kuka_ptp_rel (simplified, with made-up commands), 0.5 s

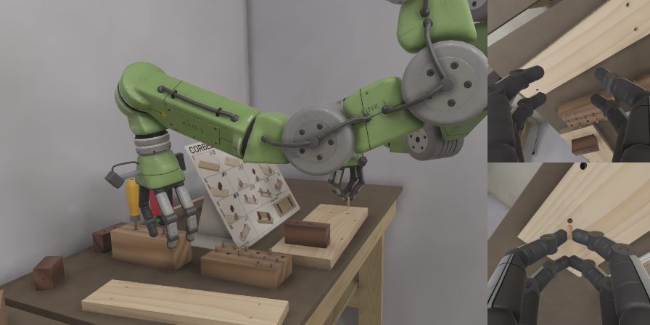R joints 24 6 27 73 136 124 51, 510 -389 79, 9 -5 -99, 47 88 0, 3, tips 18 -8 146, 18 11 146, -18 6 146, -18 -5 146. L joints 20 -17 70 57 125 151 -93, 460 300 161, -2 -14 -99, 97 -22 1, 57, tips 18 37 146, 18 -37 146, -18 -36 146, -18 37 146. Torso joints 784. Base. Camera -170 782 420, 67 -72 -17, -74 -68 -4

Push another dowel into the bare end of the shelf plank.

R: PTP_REL {A1 0.25, A2 0.64, A3 -1.90, A4 -0.87, A5 1.97, A6 -3.29, A7 1.70}
R: GRIP(0.4)
L: GRIP(57.7)
